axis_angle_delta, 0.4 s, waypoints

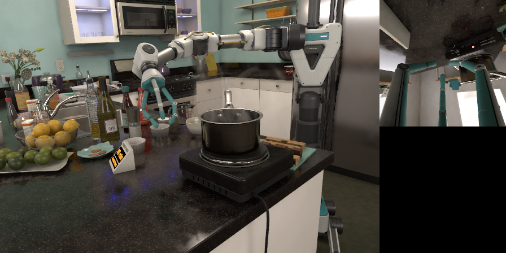R 741 -537 151, 61 41 -68, -9 89 46, 39, tips 0 -26 199, 22 13 199, -22 13 199. Base. Camera 1526 -219 371, -92 -27 -28, -27 96 -5

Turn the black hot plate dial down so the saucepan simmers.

position: 0.2 6.2 -9.1; rotation: 0.90 -0.31 0.32 14.0; gripper: 3.9; thumb: 0.0 0.0 0.0; index: 0.0 0.1 0.0; middle: 0.0 0.0 0.0
base: 0.0 0.0 0.0
